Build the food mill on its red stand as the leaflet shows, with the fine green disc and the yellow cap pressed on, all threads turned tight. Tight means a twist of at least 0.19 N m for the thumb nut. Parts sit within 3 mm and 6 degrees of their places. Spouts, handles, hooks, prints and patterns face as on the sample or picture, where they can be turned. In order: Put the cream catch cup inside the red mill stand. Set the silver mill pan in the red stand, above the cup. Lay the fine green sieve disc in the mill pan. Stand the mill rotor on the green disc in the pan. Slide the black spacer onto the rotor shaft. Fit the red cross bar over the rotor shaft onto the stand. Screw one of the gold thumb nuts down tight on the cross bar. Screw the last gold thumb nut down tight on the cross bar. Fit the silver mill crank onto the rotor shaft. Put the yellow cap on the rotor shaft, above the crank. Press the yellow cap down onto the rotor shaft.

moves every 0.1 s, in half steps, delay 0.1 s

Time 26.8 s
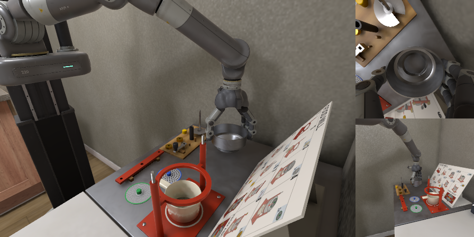C524 R541580406501600500599499516126t500424677i530568678m500574678r470569679e454459401

R473394458500502500500e463418465
R464398445e455420460
R456406433501502502500
R452414426501502502500
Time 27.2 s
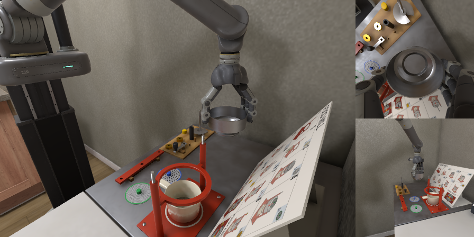C524 R534558396501600500599499515126t500424677i530568678m500574678r470569679e444440393

R448424421501502502500
R444432415501504502500
R442440409
R440450405499502503500
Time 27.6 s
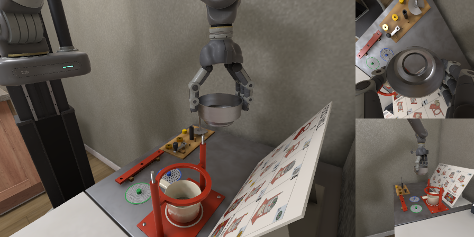C524 R523542378502600501599498513126t500424677i530568678m500574678r470569679e432427385

R437462405499504503500
R435478404
R434494400501504502500
R438518406
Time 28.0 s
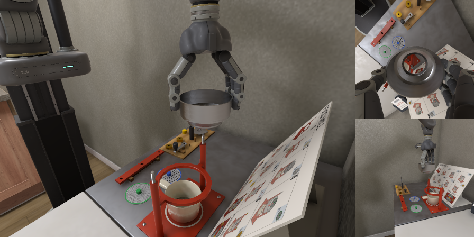C524 R509535357501600501599499511126t500424677i530568678m500574678r470569679e421422377

R445546416
R459564438498502501500
R474570460
R487562480
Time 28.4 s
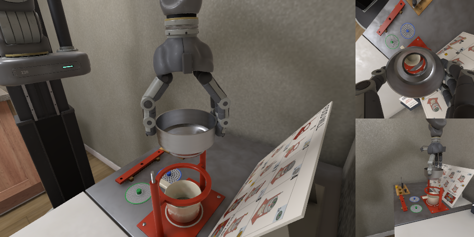C524 R498546340500600501600500509126t500424677i530568678m500574678r470569679e419427369

R493548490
R497528495
R497510499
R498500501
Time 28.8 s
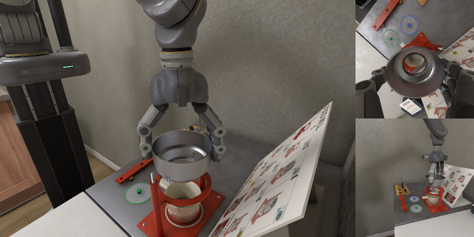C524 R497555338500600501600500509126t500424677i530568678m500574678r470569679e421430367

hold
hold
Rt500513502i500492501
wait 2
R500520500e500512488
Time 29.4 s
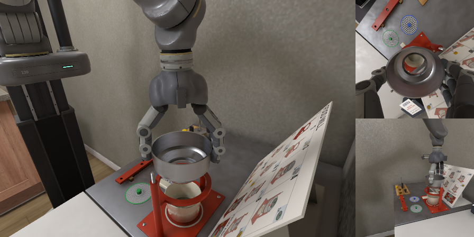C524 R496555338500600500600500509126t500424677i530568678m500574678r470569679e421430367

R498540501499502498500
R499550498
R500546500
R498536501
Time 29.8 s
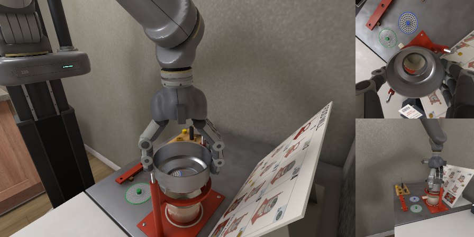C524 R497565338501600500600499508126t500424677i530568678m500574678r470569679e423435365

R498526501
R500514500
R500504500
hold
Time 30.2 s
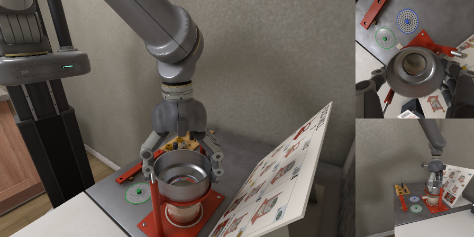C524 R496569338501600500600499508126t500424676i530568678m500574678r470569679e424438364

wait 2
Rt500512502i500497501m500488502r500498500
Rt500504503i500510500m500495503r500508499
Rt500492502i500529495m500501503r500534493
R500502500t500483499i500550482m500512501r500542488
Rt500488499i500539485m500509500r500544480
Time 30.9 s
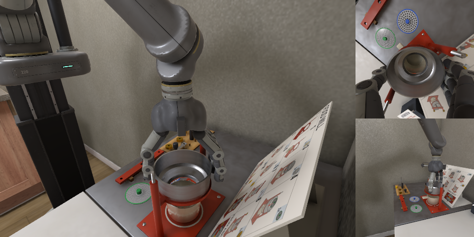C524 R496569338501600500600499508138t500417678i530596674m500579680r470597674e424438364

Ri500524486m500512498
Rt500498500i500512491r500515489
Rt500497499
Rt500497499i500505496
